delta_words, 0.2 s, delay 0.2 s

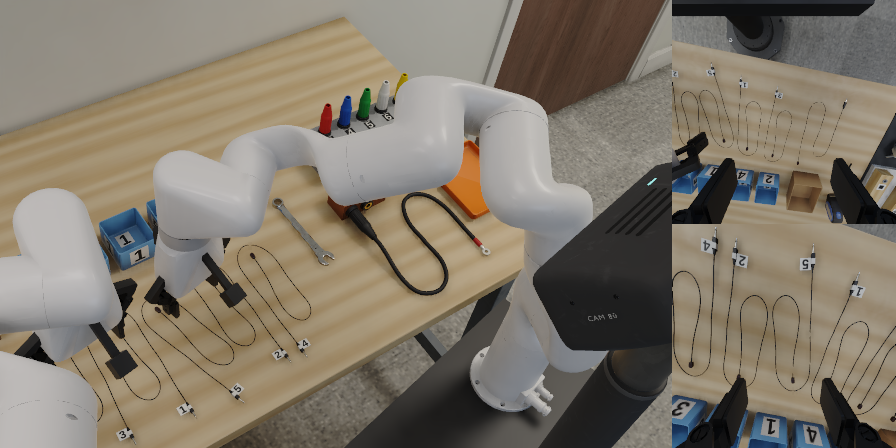R -107 1081 713, 1 100 0, -65 1 -76, 72. L -220 962 536, 0 100 0, -70 0 -71, 89. Camera 1193, 9 78 62, 99 -11 0

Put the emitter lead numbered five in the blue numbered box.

R left 18 down 59 near 5 ccw 1 tipleft 1 L right 0
